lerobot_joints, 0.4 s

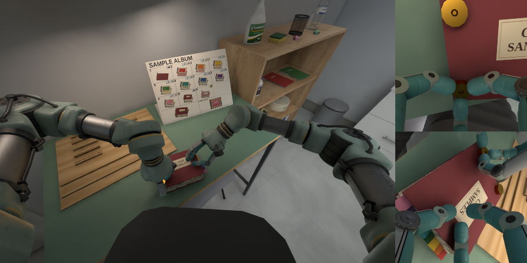R joints 71 28 -85 93 -81 68 156, 427 43 65, -33 70 -64, 64 66 39, 16, tips 0 -15 146, 14 8 147, -14 8 146. L joints 86 38 -100 135 -132 100 29, 337 139 48, 0 0 -100, 78 -63 0, 16, tips 0 16 132, 14 -7 132, -13 -8 132. Torso joints 405. Base. Camera 105 5 560, 69 4 -73, 5 -100 0
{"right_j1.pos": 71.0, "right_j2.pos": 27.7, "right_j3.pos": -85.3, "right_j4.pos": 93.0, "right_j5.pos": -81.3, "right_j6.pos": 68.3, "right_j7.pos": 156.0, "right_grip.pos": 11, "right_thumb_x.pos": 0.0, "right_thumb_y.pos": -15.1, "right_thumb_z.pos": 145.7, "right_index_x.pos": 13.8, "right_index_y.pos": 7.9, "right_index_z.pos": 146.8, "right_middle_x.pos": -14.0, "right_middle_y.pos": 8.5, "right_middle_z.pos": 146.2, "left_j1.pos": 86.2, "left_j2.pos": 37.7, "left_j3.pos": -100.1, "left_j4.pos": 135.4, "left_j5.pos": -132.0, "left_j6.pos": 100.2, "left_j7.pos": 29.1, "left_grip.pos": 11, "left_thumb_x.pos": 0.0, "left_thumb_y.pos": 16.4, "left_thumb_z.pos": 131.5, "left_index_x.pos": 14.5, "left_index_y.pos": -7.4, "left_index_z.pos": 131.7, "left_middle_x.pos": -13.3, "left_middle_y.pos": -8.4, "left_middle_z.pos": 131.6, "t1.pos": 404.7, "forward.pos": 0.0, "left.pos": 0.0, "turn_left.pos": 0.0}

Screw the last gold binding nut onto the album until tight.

{"right_j1.pos": 70.0, "right_j2.pos": 27.5, "right_j3.pos": -85.8, "right_j4.pos": 92.3, "right_j5.pos": -81.8, "right_j6.pos": 67.8, "right_j7.pos": 155.2, "right_grip.pos": 16, "right_thumb_x.pos": 0.0, "right_thumb_y.pos": -24.6, "right_thumb_z.pos": 149.8, "right_index_x.pos": 14.0, "right_index_y.pos": 8.1, "right_index_z.pos": 146.9, "right_middle_x.pos": -15.1, "right_middle_y.pos": 8.9, "right_middle_z.pos": 146.3, "left_j1.pos": 93.8, "left_j2.pos": 35.6, "left_j3.pos": -111.2, "left_j4.pos": 135.1, "left_j5.pos": -127.7, "left_j6.pos": 88.6, "left_j7.pos": -21.9, "left_grip.pos": 1, "left_thumb_x.pos": 0.0, "left_thumb_y.pos": 1.4, "left_thumb_z.pos": 120.5, "left_index_x.pos": -7.3, "left_index_y.pos": 4.4, "left_index_z.pos": 112.7, "left_middle_x.pos": 6.9, "left_middle_y.pos": 4.1, "left_middle_z.pos": 113.2, "t1.pos": 411.9, "forward.pos": 0.0, "left.pos": 0.0, "turn_left.pos": 0.0}
